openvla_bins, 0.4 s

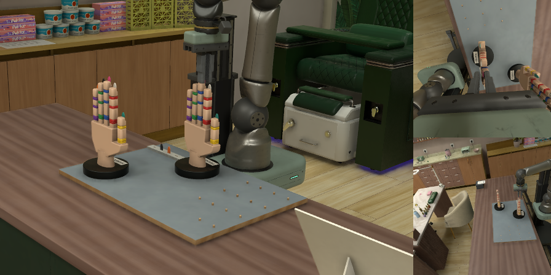R -5 -154 1781, -4 95 30, -81 14 -57, 11. Base. Camera 670, 3 -95 -30

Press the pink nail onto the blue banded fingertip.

128 120 125 128 128 128 30 128 128 128
